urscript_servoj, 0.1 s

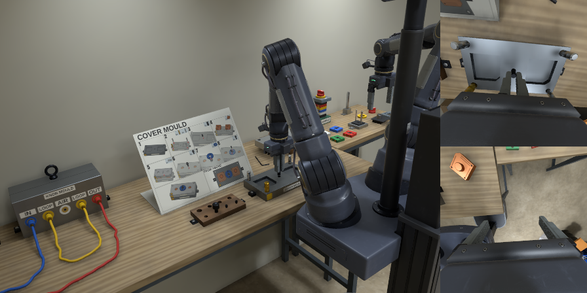R joints 25 -9 3 108 -19 74 -18, 298 -387 238, 0 0 -100, 0 -100 0, 110. L joints -31 33 -10 116 -20 41 39, 379 82 69, 0 0 -100, 1 -100 0, 10. Torso joints 527. Base. Camera -566 901 732, 78 -47 -41, -54 -84 -7
servoj([0.4348, -0.1579, 0.0499, 1.8906, -0.3282, 1.2891, -0.3116]) # right
rq_move(0) # right
servoj([-0.5339, 0.5699, -0.1687, 2.0254, -0.3535, 0.7188, 0.6826]) # left
rq_move(232) # left
set_torso([0.527])
set_base([0.000, 0.000, 0.0000])

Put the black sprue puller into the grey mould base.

servoj([-0.5323, 0.5759, -0.1701, 2.0276, -0.3554, 0.7103, 0.6833]) # left
rq_move(255) # left
set_base([0.000, 0.000, -0.0001])
